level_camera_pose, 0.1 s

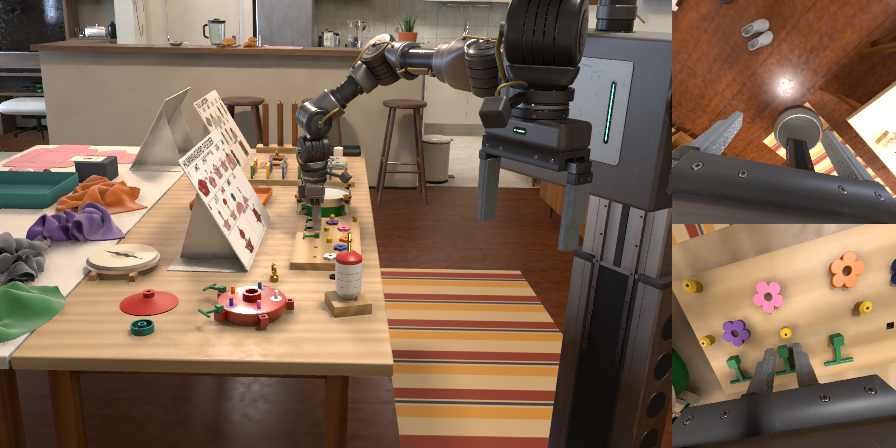R -42 561 1734, 5 100 0, -3 0 -100, 25. L 216 228 717, 0 100 0, -52 0 85, 110. Base. Camera 597, 0 31 95, 100 -2 0
R489640684505600500497500400025 L554557429500600500448500585110 B500500500

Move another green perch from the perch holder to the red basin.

R489640684505600500498500400000
